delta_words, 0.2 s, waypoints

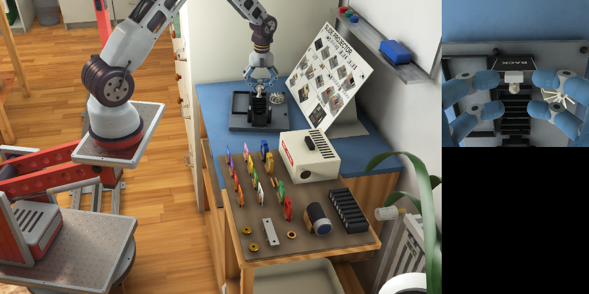R 145 848 1505, 0 100 1, 100 0 -6, 30, tips 18 -22 131, 18 24 130, -18 20 130, -18 -20 130. Base. Camera 924, -1 61 79, 100 1 0

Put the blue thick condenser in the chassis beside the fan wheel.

R up 11 near 1 tipaway 0 close 3t500501500i500497500m500501501r500499500 B500500500
